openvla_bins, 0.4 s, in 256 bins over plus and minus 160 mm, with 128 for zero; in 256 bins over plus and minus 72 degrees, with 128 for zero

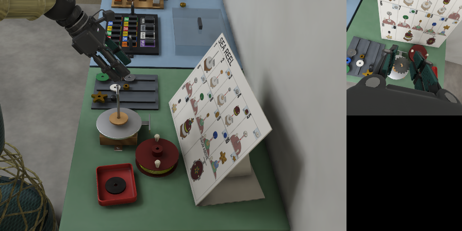R -145 -130 1084, 57 60 56, 3 66 -75, 41. Camera 881, 6 -74 -67

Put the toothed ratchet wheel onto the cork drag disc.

128 139 139 128 128 128 71
